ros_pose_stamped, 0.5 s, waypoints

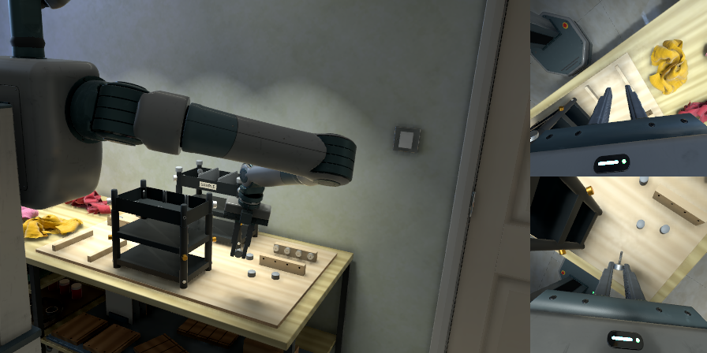R 492 -281 933, 6 20 -98, 40 -90 -16, 23. L 462 417 1013, 0 0 -100, 42 91 0, 32. Base. Camera -626 -879 1511, 87 41 -26, 44 -90 5
right_pose: {position: {x: 0.4922, y: -0.2805, z: 0.9333}, orientation: {x: -0.974, y: -0.203, z: -0.050, w: 0.091}}
right_gripper: {position: 0.0228}
left_pose: {position: {x: 0.4615, y: 0.4173, z: 1.0132}, orientation: {x: -0.216, y: -0.977, z: 0.001, w: 0.001}}
left_gripper: {position: 0.0319}
base: {forward: 0.0000, left: 0.0000, turn_left: 0.000}

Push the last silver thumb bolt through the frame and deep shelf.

right_pose: {position: {x: 0.4059, y: -0.1705, z: 1.0252}, orientation: {x: -0.918, y: -0.351, z: -0.013, w: 0.183}}
right_gripper: {position: 0.0000}
left_pose: {position: {x: 0.4616, y: 0.4176, z: 1.0131}, orientation: {x: -0.216, y: -0.976, z: 0.000, w: 0.001}}
base: {forward: 0.0000, left: -0.0001, turn_left: 0.000}
